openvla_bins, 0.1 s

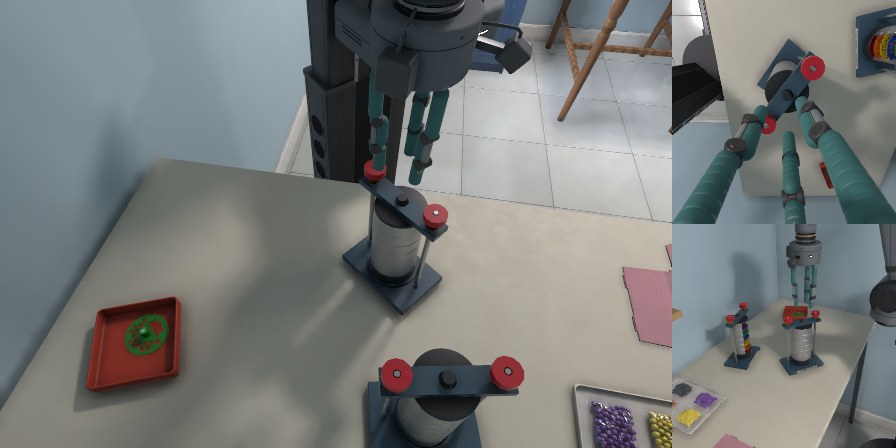R 84 -82 533, 1 58 81, 51 69 -50, 42. Base. Camera 657, -2 -59 -81

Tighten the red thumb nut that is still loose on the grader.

130 130 126 127 104 96 83 128 128 128
